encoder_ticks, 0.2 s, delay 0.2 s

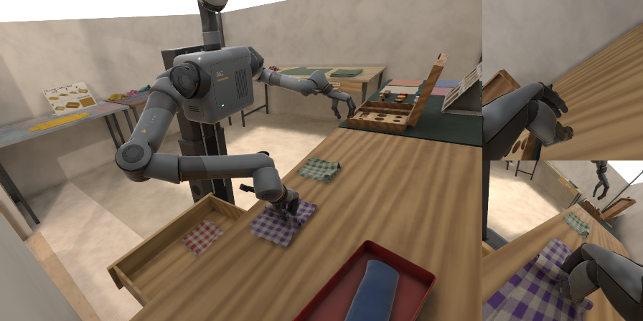R joints 16 60 -42 115 85 -57 -56, 425 -165 818, 0 2 -100, -1 100 2, 0, tips 17 38 121, 24 55 124, 6 55 124, -13 51 121. L joints -48 59 21 132 32 -39 38, 410 472 963, 21 3 -98, -96 -19 -21, 28, tips 17 -25 124, 26 -69 125, 6 -69 125, -15 -69 121. Torso joints 705. Base. Camera 749 -716 1379, -58 66 -47, 78 61 -11
2230,2735,1574,3352,3020,1401,1414,0,17,38,121,24,55,124,6,55,124,-13,51,121,1502,2716,2287,3551,2414,1604,2485,28,17,-25,124,26,-69,125,6,-69,125,-15,-69,121,705,0,0,2048

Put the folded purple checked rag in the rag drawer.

2230,2741,1578,3361,3022,1398,1420,0,20,58,113,23,39,118,6,47,121,-13,49,121,1502,2716,2288,3551,2415,1603,2485,28,17,-25,124,25,-69,125,6,-69,125,-15,-70,121,705,0,0,2048
